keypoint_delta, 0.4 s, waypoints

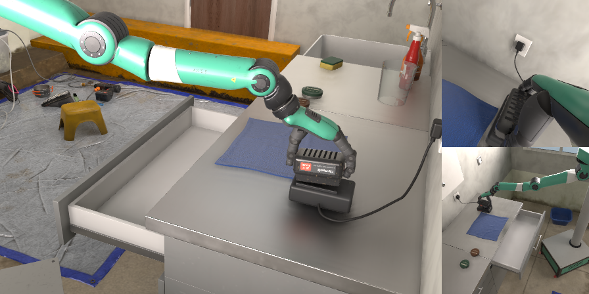R 263 572 987, 13 99 11, 94 -9 -33, 119, tips 22 -9 152, 31 135 150, 6 129 155. Camera 815, 2 48 88, 100 -5 0

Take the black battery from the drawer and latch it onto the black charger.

R499507500511497498487501506t498520502i498466507m499482501
